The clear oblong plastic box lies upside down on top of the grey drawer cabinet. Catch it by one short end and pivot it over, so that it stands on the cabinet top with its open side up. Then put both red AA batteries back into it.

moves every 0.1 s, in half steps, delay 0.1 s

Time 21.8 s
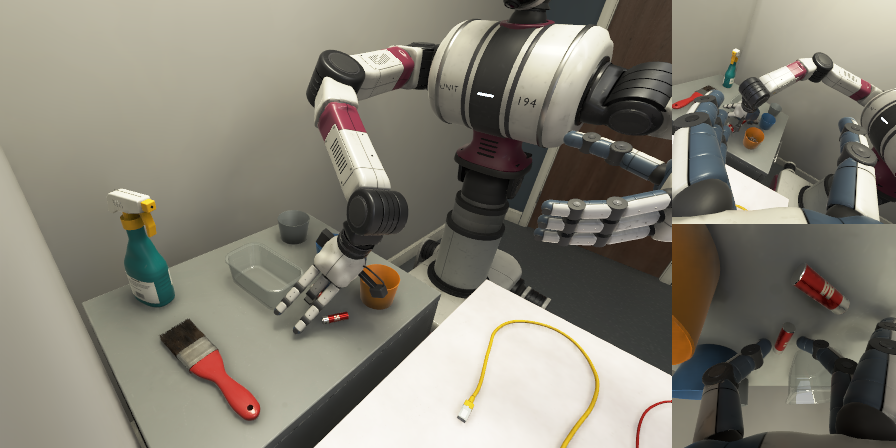C532 R497616375465591523446500416029t500476644i523601631m500522646r477601630e500529431 L571538343417509556548459577126t500576645i523426647m500426647r477426647e691521341

hold
R500508500500502500500t500499501
Rm500501501
Rt500499501
R502506501t500504501i500502498m500496501
R500502500
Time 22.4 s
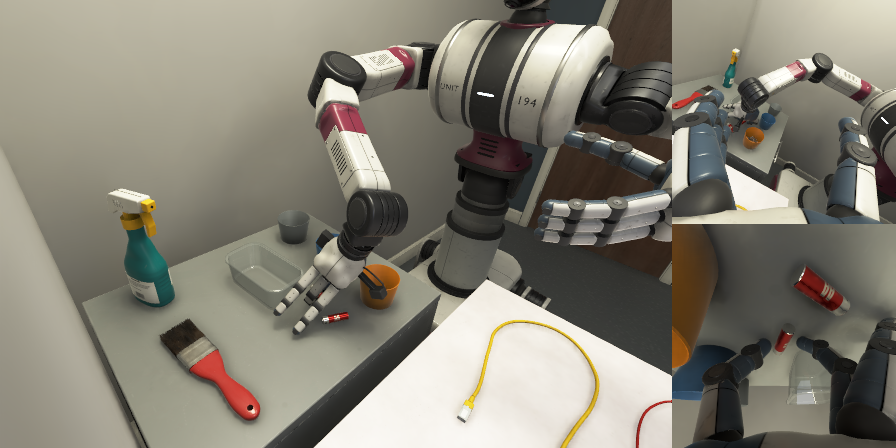C532 R497616375465590524445500416029t500476645i523601631m500522646r477601630e500530431 L571538343417509556548459577126t500576645i523426647m500426647r477426647e691520341

R500502500t500505500m500495500
R500502500t500506500m500494500
Rt500506500m500494500
Rt500506500m500494500
Rt500506500m500494500
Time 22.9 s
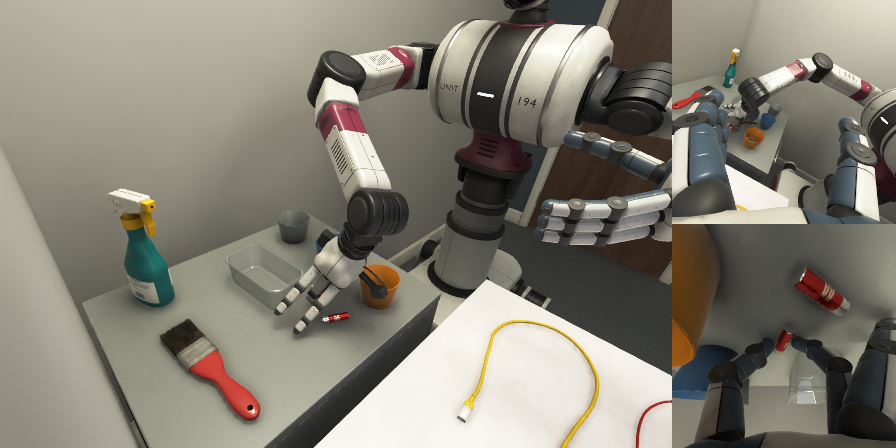C532 R497616375465591524445501416018t500480645i523600631m500516647r477601630e500529431 L571538343417509556548459577126t500576645i523426647m500426647r477426647e691521341

Rt500507499m500494499
Rt500507499m500497499
Rt500504498i500502498m500495498r500501499
Rt500506497i500499500m500490495r500499501
Rt500509496i500496503m500485493r500495504
